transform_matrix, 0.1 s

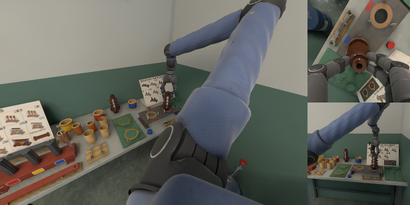R 277 -900 218, 2 0 -100, 100 -6 2, 36, tips 0 -31 176, 15 28 178, -15 27 178. Base. Head -68 32. Camera 85 -93 640, 32 -78 -53, -93 -38 0
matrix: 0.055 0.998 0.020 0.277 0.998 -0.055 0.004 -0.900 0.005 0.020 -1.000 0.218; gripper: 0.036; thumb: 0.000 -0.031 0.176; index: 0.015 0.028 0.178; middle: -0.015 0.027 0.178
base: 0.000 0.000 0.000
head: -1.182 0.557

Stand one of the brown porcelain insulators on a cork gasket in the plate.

matrix: 0.055 0.998 0.021 0.277 0.998 -0.055 0.004 -0.899 0.005 0.020 -1.000 0.214; gripper: 0.022; thumb: 0.000 -0.004 0.166; index: 0.015 0.006 0.171; middle: -0.015 0.006 0.171
head: -1.180 0.558
